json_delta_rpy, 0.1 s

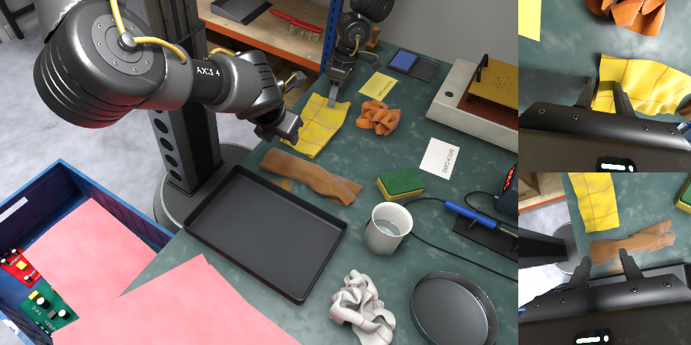R 358 -133 144, 0 47 -88, 100 0 0, 51. L 350 178 17, 2 -20 -98, 11 -97 20, 33. Base. Camera 637 -634 741, -35 51 -79, 83 56 0

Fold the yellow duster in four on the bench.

{"left": {"position": {"x": 0.0, "y": 1.2, "z": -0.3}, "rotation": {"roll": 0.8, "pitch": 0.1, "yaw": -0.1}, "grip": 0.34}}
